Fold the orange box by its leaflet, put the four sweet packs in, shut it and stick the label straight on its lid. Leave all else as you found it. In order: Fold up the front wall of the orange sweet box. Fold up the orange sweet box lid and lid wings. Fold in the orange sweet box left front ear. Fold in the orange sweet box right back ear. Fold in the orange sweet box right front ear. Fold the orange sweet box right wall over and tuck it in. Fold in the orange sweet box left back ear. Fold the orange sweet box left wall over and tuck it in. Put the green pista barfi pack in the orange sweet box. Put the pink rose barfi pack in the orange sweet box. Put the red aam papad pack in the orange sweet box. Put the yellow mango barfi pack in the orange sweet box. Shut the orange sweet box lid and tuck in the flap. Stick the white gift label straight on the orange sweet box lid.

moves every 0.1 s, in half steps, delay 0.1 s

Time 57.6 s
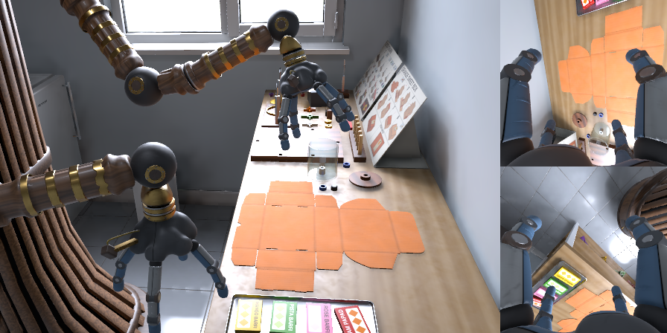C527 R455664440500600500511500599196t500390679i609500679m500609679r391500679e352598421 L543621542532590471416513448195t500610679i610500679m500390679r390500679e424597570

L518496516506528489500e529500544
L517498518507530490500e528498546
L518500516507532490500e528496546
L518504516508534489500e528496546
L516506512510536487500e525496546
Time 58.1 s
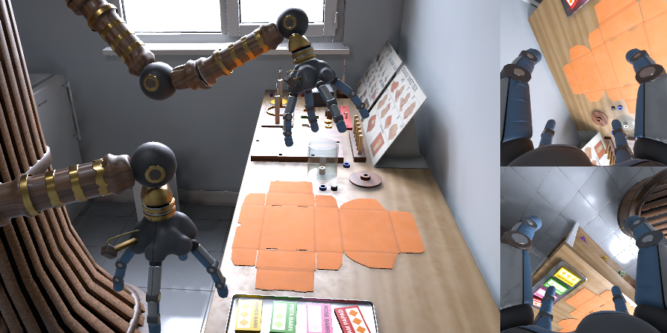C527 R455664440500600500511500599196t500390679i609500679m500609679r391500679e352598421 L549621545531590469406524476195t500610679i610500679m500390679r390500679e431598583

L516508509510538487500e525494546
L516510505511540486500e525492546
L514514501512542484500e524492545
L511518498514544485500e522492544
L510522500514544485500e521492543
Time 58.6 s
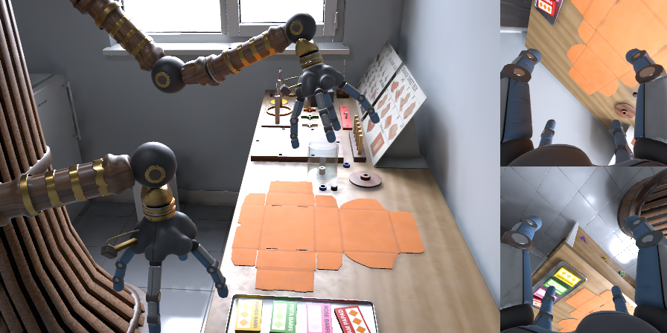C527 R455664440500600500511500599196t500390679i609500679m500609679r391500679e352598421 L554625546530590468410538521195t500610679i610500679m500390679r390500679e438597598

L506526502511542486500e519492542
L503526502510542487500e517490540
L500526503510540490500e519486539
L497520500510538490500e521482538
L495512496509538492500e524480535
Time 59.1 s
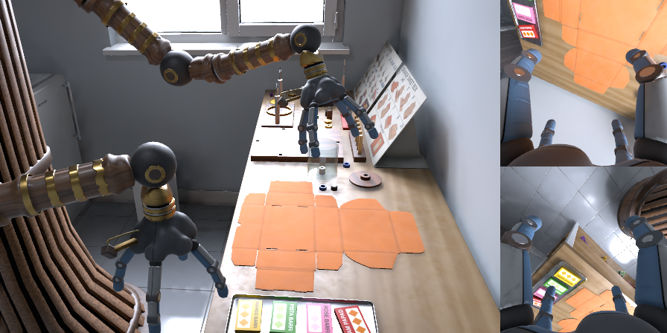C527 R455664440500600500511500599196t500390679i609500679m500609679r391500679e352598421 L555632545528590467429542556195t500610679i610500679m500390679r390500679e441595607

L494502495509536494500e527474530
L490496493508534496500e530468530
L489490492507532498500e531464528
L485490496508530499500e533462527
L484488501510528500500e532458524
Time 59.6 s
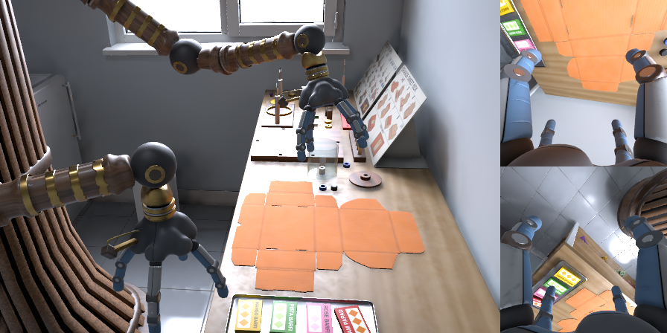C527 R455664440500600500511500599196t500390679i609500679m500609679r391500679e352598421 L553633543521592468456538581195t500610679i610500679m500390679r390500679e449587619

L485488504509526502500e532456524
L483492510508526503500e531458523
L482498517509524504500e528458523
L482502524511522506500e528458523
L482504531511520506500e525460523
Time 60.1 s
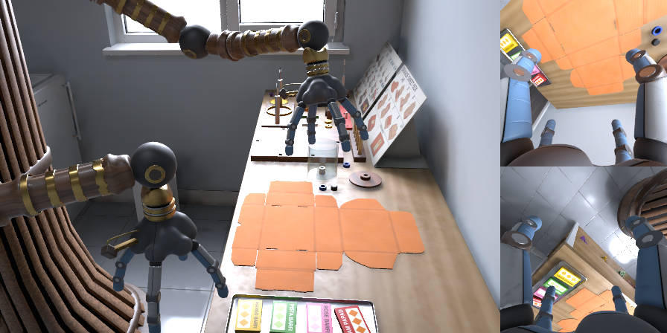C527 R455664440500600500511500599196t500390679i609500679m500609679r391500679e352598421 L548632546512596473476529593195t500610679i610500679m500390679r390500679e456577627

L484506535511520506500e521462523
L483508540510518507500e520462520
L483510542510516507500e518464519
L484510545510514507500e516464519
L484510548511512508500e515466516
